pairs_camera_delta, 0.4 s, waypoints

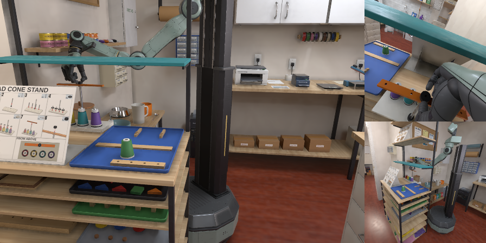R -528 -197 1415, 24 94 23, -25 29 -92, 18, tips 22 30 128, 23 83 130, 7 52 90, -14 48 80. Base. Camera 1327, 0 -95 -31

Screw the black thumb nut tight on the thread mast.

position x=+1 y=-11 z=-2 rotation rx=+2.5 ry=+11.5 rz=+7.6 grip=+2 thumb thumb_x=+0 thumb_y=-1 thumb_z=+0 index index_x=+0 index_y=+1 index_z=+0 middle middle_x=+0 middle_y=+0 middle_z=+0 ring ring_x=+0 ring_y=+0 ring_z=+0 | base forward=+0 left=+0 turn_left=+0.0
